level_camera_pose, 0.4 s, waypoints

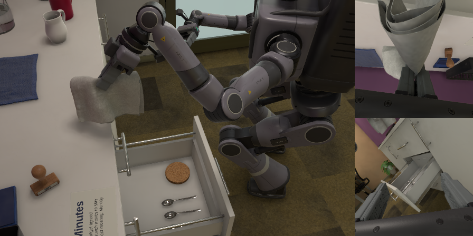R 5 869 1263, -39 8 -92, -81 44 39, 94. L -188 572 666, -61 76 -22, 22 -10 -97, 8. Camera 1181, 0 73 69, 100 0 0
R501717566461508408419544539094 L453643416439576478522490403008

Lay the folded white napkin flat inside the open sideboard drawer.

L477652417440578479521491403008
